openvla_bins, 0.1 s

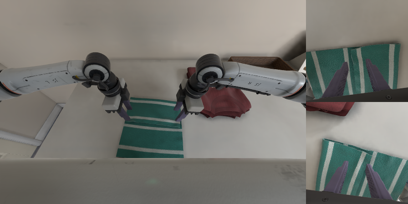R 117 57 485, -12 56 82, 2 83 -56, 46. L -119 52 488, 12 56 82, 4 -83 56, 46. Base. Head 0 56. Camera 1311, 0 -56 -83

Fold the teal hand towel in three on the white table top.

128 124 124 128 131 128 92 128 125 123 128 125 128 92 128 128 128 128 128
